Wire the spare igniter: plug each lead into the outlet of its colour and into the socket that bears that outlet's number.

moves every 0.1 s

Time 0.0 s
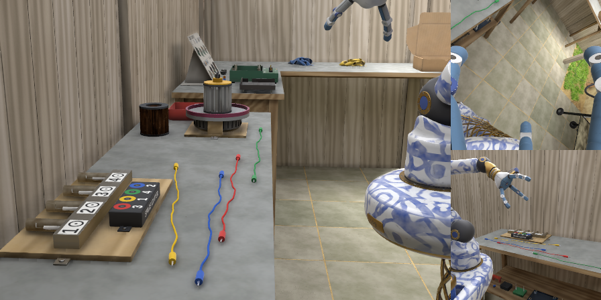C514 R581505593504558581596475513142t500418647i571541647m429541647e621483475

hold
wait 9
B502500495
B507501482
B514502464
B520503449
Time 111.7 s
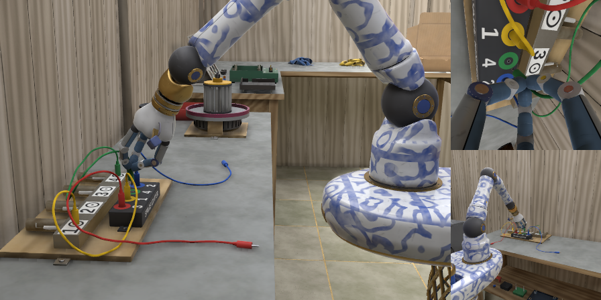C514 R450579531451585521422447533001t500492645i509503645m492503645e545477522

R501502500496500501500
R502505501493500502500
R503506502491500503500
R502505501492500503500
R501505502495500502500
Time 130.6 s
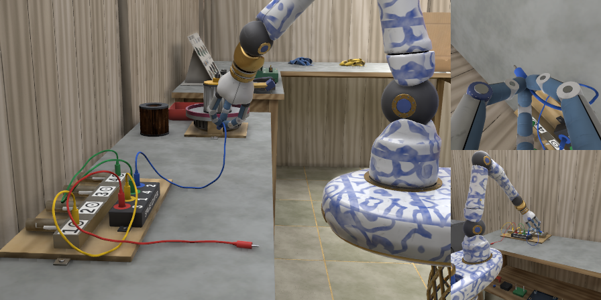C514 R497567583471582549487547413001t500493644i508503646m492503645e577464538

R496483443481507507500
R495482442480508506500t500505498
R495482442480508505500
R493483443480508505500
R482488449480508504500i488496494m511495494
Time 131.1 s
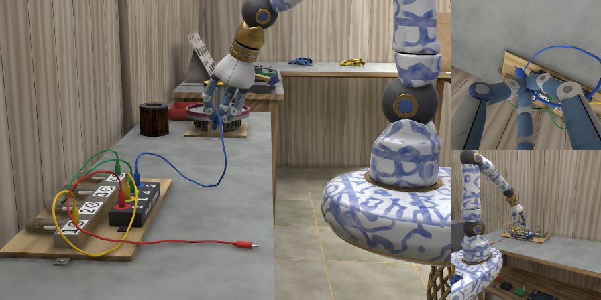C514 R494557549465591521469510406000t500493644i508503646m492503645e587462530

R468493457479508504500
R454499466479508503500t500505497
R447502472479508502500i488495493
R444504476480508501500e450514525
R443505477480508501500
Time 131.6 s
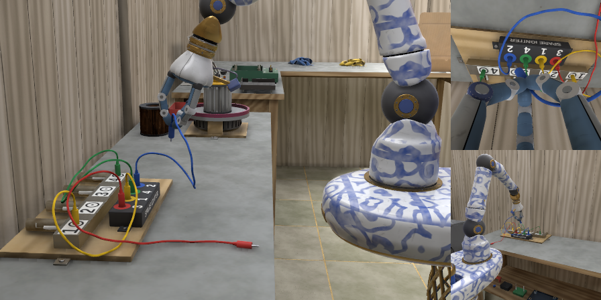C514 R469557532463593494455477414000t500493644i508503646m492503645e569466538

R442505477480509500500
R443506477480508500500
R443508477480508499500
R446512478481508498500
R455526481483507498500
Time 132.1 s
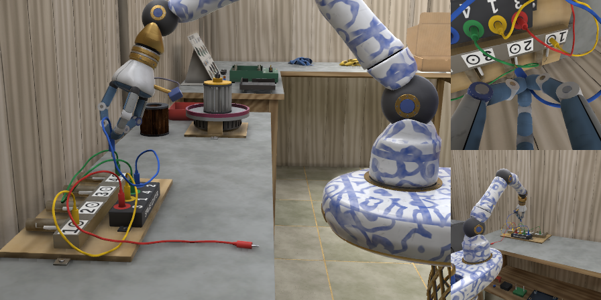C514 R443560521464588470444454431000t500493644i508503646m492503645e543481547

R466539486487505499500
R479539492
R488533495
R495527497
R498522500
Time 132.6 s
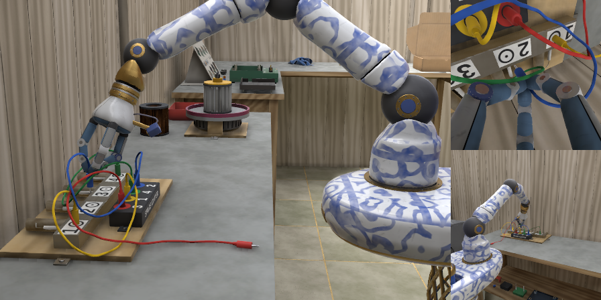C514 R432578516463585462441447439000t500493644i508503646m492503645e530494550

R500514501
hold
hold
hold
R502502501
R503503501499500500500
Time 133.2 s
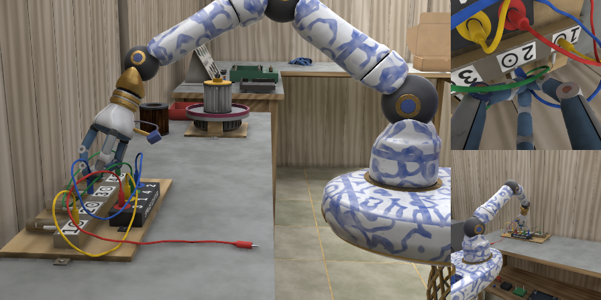C514 R432581516463585462441447439000t500493644i508503646m492503645e529495551

R503504501
R502504502
R501504501
R499504500
R498504500
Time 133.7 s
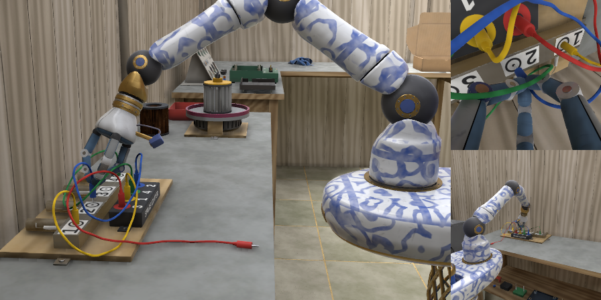C514 R433583517463584461441446440000t500493644i508503646m492503645e529496552

R498504500
R499503500
R500502500
R501503500
R501503501
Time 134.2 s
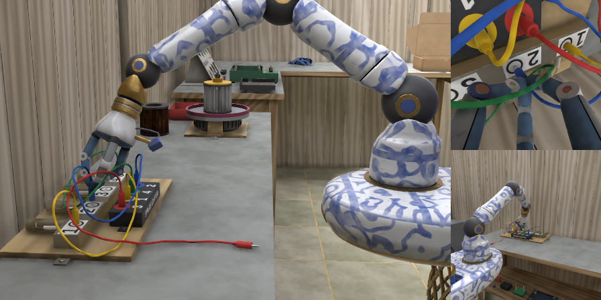C514 R432584517463584461441446440000t500493644i508503646m492503645e528497552

Rt500503498i491497495m509497495
R500502500t500501500i494498497m506498497
hold
Ri493498497
hold
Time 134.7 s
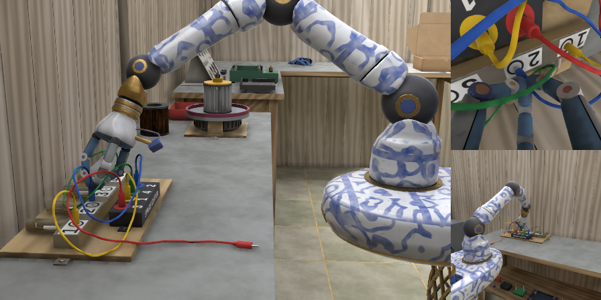C514 R433585517463584461441446440001t500493645i509503646m492504646e528497552

R500502500501500499500
R499501500506500494500
R498501499511500489500
R498501497514500487500t500502499m507497497
R498502498514501487500
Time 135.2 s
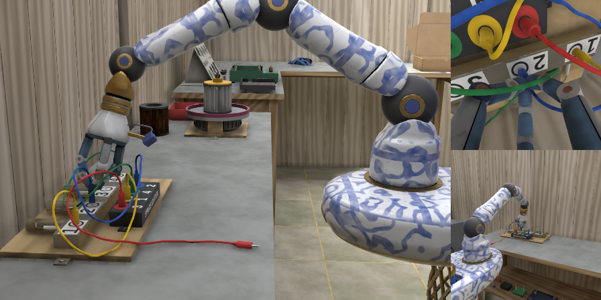C514 R432585517476594474435465433001t500493645i509504646m491504646e525499543

R499502499509501491500
R500503500
R500503501501500499500
R500503500
R500500500500500500500
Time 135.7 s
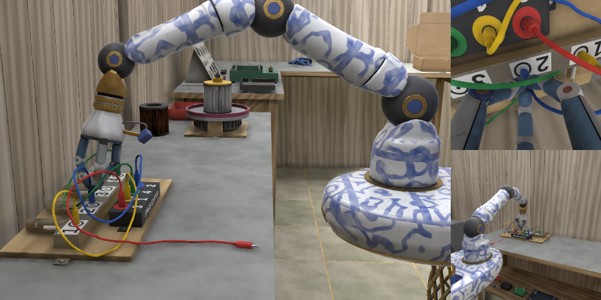C514 R432585517480596480432472432001t500493645i509504646m491504646e522502538

hold
hold
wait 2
R500503500
R499506500501500500500
R500508500
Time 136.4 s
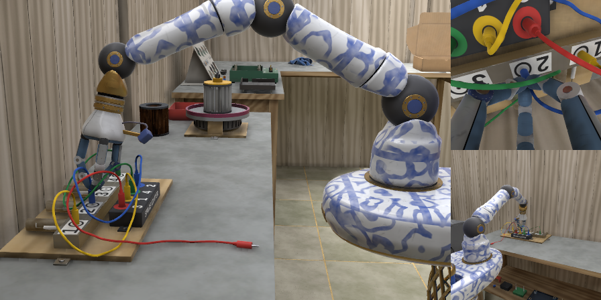C514 R432585517480596480432472432001t500493645i509504646m491504646e522502538

R500509500
R500510501
R500512501
hold
hold
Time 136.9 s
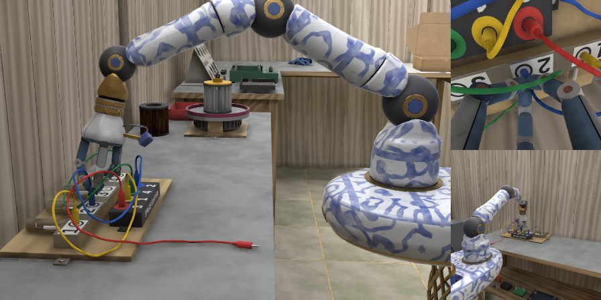C514 R432587517480596480433471432001t500493645i509504646m491504646e522503538

hold
R500506500t500501499i493498497m506498497
R500505500500500500500t500498501i497500499m502500499
R500503500t500493501i503503500m496503500
R499501500t500494502i503503501m497503501
R499499499t500490501i509506501m492506501
R501495500t500496501i505504501m496503501
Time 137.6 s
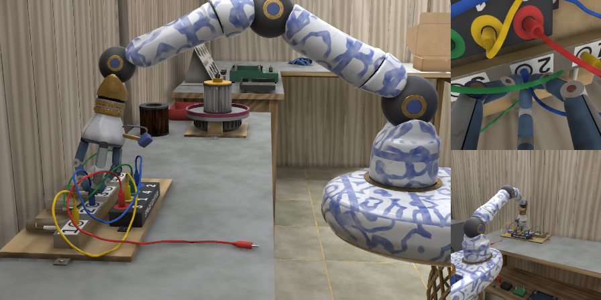C514 R432587517480596479433471432010t500487646i511506646m489506646e522503539

R506487506t500494500i507504500m494504500
R512478512t500498500i502501500m498501500
R520467515500503497500t500496500i503502500m497502500
R526460515499507493500m498501500
R532459506498512486500t500497500i502501500m497502500
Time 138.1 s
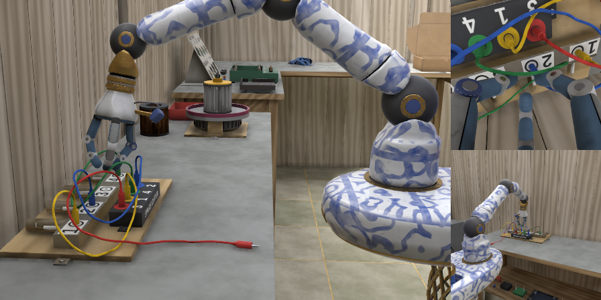C514 R440574522482596480428473435026t500479647i518511647m482510647e529493541

R537465494498517480500t500498500i502501500
R541483480499520477500t500497500i502501500m498501500
R544501471500521477500i502501500m498501500
R546511467501520478500t500498500i502501500m498501500
R547513467503520478500t500498500i502501500m497501500
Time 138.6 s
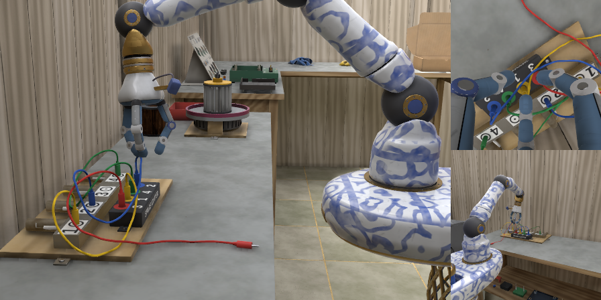C514 R462567512511597479407503464032t500476647i521512647m479512647e533487535

R547513466504519477500t500498500i502501500m498501500
R546514466506519477500t500498500i502501500m498501500
R546515466507519478500t500498500
R546515467509518478500t500498500i502501500m498501500
R544519469510518478500m499501500
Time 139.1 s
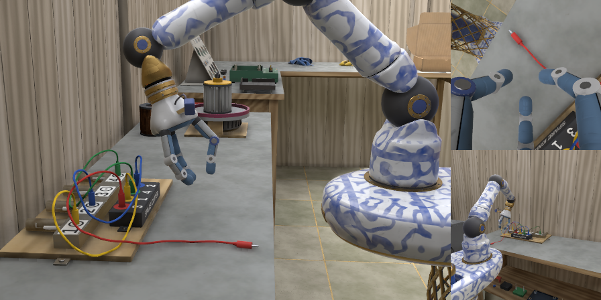C514 R485574496538590480408538496038t500473647i523513647m477513647e534487525

R540526471511517479500
R531536477508512484500
R522543484505507490500
R513540491503504495500
R507529496
